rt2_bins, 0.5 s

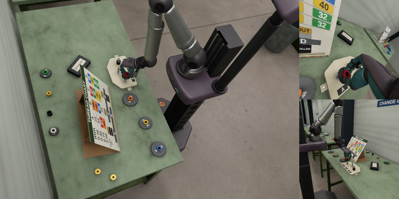R 335 -172 92, 0 0 -100, 63 -78 -1, 19, tips 16 27 124, 24 61 126, 7 60 125, -10 43 56, -22 42 51. Base. Camera 717 567 1335, -32 -37 -87, -91 36 18

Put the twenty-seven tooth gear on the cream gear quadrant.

0 128 127 103 128 128 128 244 128 128 128 128 128 128 128 128 128 128 128 128 128 128 128 128 128 128
